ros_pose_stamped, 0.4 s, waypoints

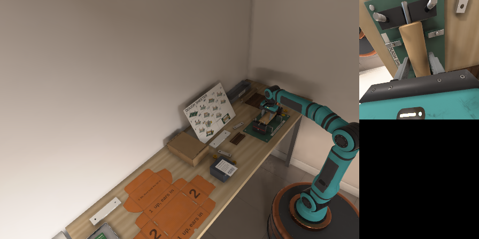R 456 -358 92, 8 -3 -100, 94 -33 9, 48. Base. Camera 349 1047 1269, 39 -66 -64, -90 -41 -13
pose: {position: {x: 0.4558, y: -0.3581, z: 0.0922}, orientation: {x: 0.814, y: 0.580, z: 0.025, w: 0.035}}
gripper: {position: 0.0483}
base: {forward: 0.0000, left: 0.0000, turn_left: 0.000}

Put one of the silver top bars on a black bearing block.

pose: {position: {x: 0.4717, y: -0.3532, z: 0.1368}, orientation: {x: 0.818, y: 0.574, z: 0.024, w: 0.034}}
